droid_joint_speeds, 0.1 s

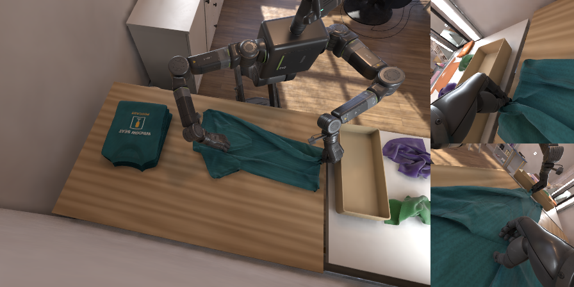R joints 83 90 -89 94 131 -71 -88, 365 -435 18, 1 6 -100, 17 98 6, 36, tips 15 21 124, 21 72 125, 4 72 125, -12 73 122, -27 75 110. L joints 104 16 -105 91 59 -82 101, 572 37 52, 0 0 -100, -94 -35 0, 0, tips 12 -48 123, 22 -47 125, 1 -51 127, -13 -47 122, -28 -49 110. Torso joints 209. Base. Camera 805 -544 1070, -39 8 -92, 22 97 -1

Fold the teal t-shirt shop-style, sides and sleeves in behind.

[-0.02, -0.01, -0.01, 0.00, 0.05, 0.05, -0.04, 0.71, -0.001, 0.026, 0.000, 0.000, -0.020, 0.000, 0.000, -0.025, 0.000, 0.000, -0.025, 0.000, 0.000, -0.016, 0.000, 0.00, 0.00, 0.00, 0.00, 0.00, 0.00, 0.00, 1.00, 0.000, 0.000, 0.000, 0.000, 0.000, 0.000, 0.000, 0.000, 0.000, 0.000, 0.000, 0.000, 0.000, 0.000, 0.000, 0.000, 0.000, 0.000, 0.00]
